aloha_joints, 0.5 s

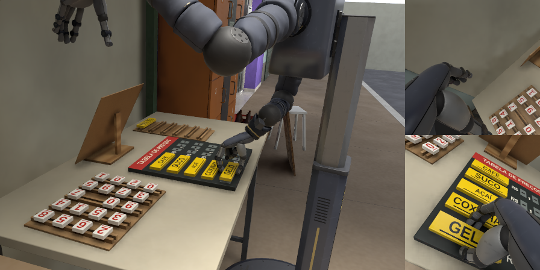R joints 10 -4 -95 94 -26 -83 91, 186 199 885, -4 22 -98, 99 17 0, 37, tips 15 20 124, 24 71 126, 6 71 125, -10 42 56, -22 42 51. L joints 2 73 37 99 76 -92 -1, 435 555 1291, 0 0 -100, -100 0 0, 96, tips 15 12 123, 21 -106 124, 4 -106 125, -13 -107 122, -28 -104 102. Torso joints 880. Base. Camera -164 1169 1344, 40 -86 -32, -89 -44 6
[0.033, 1.267, 0.638, 1.734, 1.327, -1.614, -0.021, 1.00, 0.015, 0.012, 0.123, 0.021, -0.106, 0.124, 0.004, -0.106, 0.125, -0.013, -0.107, 0.122, -0.028, -0.104, 0.102, 0.174, -0.062, -1.662, 1.640, -0.457, -1.448, 1.591, 0.38, 0.015, 0.020, 0.124, 0.024, 0.071, 0.126, 0.006, 0.071, 0.125, -0.010, 0.042, 0.056, -0.022, 0.042, 0.051, 0.880, 0.000, 0.000, 0.000]

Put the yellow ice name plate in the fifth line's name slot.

[0.034, 1.268, 0.635, 1.733, 1.328, -1.612, -0.020, 1.00, 0.015, 0.012, 0.123, 0.021, -0.106, 0.124, 0.004, -0.106, 0.125, -0.013, -0.107, 0.122, -0.028, -0.104, 0.102, 0.166, -0.061, -1.652, 1.640, -0.461, -1.442, 1.582, 0.45, 0.015, 0.018, 0.124, 0.024, 0.075, 0.126, 0.006, 0.076, 0.125, -0.010, 0.041, 0.056, -0.022, 0.041, 0.052, 0.880, 0.000, 0.000, 0.000]
